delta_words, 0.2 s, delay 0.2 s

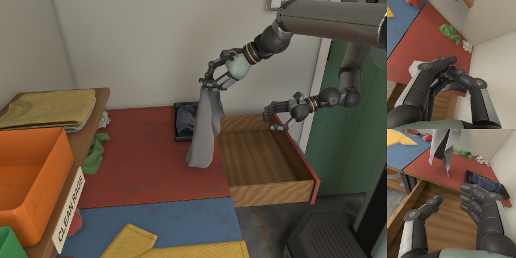R 276 574 932, -93 36 -9, -24 -37 90, 32, tips 0 -26 145, 23 25 146, 0 24 146, -23 24 147. L 33 356 818, -77 60 21, -26 -60 76, 0, tips 0 2 142, 23 2 143, 0 -14 148, -23 2 143. Base. Camera 1511, -1 54 84, 100 3 0

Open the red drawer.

R left 49 up 29 near 18 tipnear 10 cw 2 tipleft 2 close 1t500500500i500499500m500499500r500500500 L right 7 up 5 away 11 tipaway 6 ccw 4 tipright 4t500489494i500499500m500516494r500500500 B500500500
